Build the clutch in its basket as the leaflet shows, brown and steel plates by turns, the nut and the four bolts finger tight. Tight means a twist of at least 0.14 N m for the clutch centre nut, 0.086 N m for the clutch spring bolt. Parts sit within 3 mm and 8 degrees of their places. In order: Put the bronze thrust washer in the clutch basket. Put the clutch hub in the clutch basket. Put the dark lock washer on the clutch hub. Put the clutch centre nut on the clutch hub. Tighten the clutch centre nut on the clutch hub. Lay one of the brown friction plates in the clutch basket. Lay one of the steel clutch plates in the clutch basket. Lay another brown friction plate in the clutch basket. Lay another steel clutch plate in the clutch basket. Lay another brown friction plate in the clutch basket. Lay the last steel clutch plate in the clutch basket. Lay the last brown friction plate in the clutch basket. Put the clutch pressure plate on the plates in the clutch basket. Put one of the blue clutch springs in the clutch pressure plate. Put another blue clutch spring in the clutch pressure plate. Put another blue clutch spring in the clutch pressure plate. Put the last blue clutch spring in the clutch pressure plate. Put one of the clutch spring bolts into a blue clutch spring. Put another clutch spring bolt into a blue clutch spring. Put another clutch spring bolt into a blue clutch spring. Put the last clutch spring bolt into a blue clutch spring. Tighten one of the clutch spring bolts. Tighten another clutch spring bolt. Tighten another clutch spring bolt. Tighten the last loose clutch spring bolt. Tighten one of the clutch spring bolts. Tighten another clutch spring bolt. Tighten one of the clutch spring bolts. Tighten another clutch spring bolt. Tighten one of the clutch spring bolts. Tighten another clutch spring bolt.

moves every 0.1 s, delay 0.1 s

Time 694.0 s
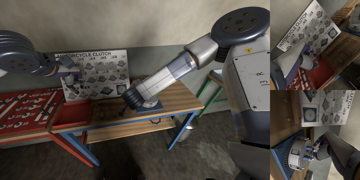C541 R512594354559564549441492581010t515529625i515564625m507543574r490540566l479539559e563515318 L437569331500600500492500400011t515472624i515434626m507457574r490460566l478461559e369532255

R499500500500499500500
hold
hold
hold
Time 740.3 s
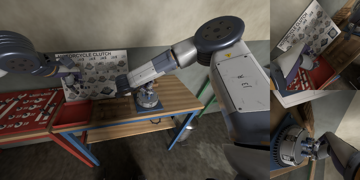C541 R525594356577564499509491599001t514535624i516558626m507543571r490540563l479539557e555519321 L437569331500600500492500400011t515472624i515434626m507457574r490460566l478461559e369532256

R500501503500520500500t502511497i502486495m500500499l500500499
R501501502500519500500t503512496i503485495m500500499
R501501501500512500500t503514495i502485494m500500499r500500499l500500499
Rt504515495i503484494m500500498
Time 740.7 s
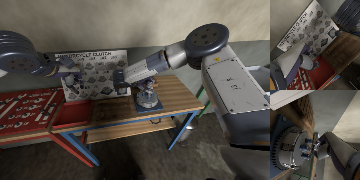C541 R525594357574564479534491594000t513534624i517556626m507544570r490541562l479540556e551523323 L437569331500600500492500400011t515472624i515434626m507457574r490460566l478461559e369532255

R500502499499501500500t504517494i502483493r500500499
hold
Rt504519493i502481492r500501499l500500499
hold
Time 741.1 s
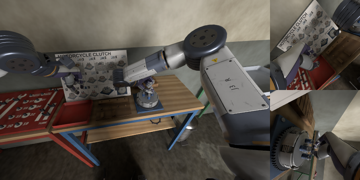C541 R525594357574564478535492593000t513535624i516556626m507544568r490541561l478540556e550524323 L437569331500600500492500400011t515472624i515434626m507457574r490460566l478461559e369532255

Rt505521492i504479491m500500499r499501498
hold
Rt506523491i505477490l501501499
R500501499500505500500t506524490i505476489m500501499r500500499
R501501501500513500500
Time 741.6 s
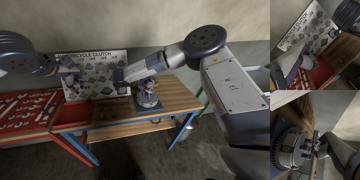C541 R525594357573564476538491592000t513535624i516556626m507544567r490542559l479541554e550524323 L437569331500600500492500400011t515472624i515434626m507457574r490460566l478461559e369532255

R501501501500514500500t506526489i505474487m500500499l500500499
hold
R500501499t507528487i505473486m500500499r500500499
R500501499499501501500t507529487i505472486
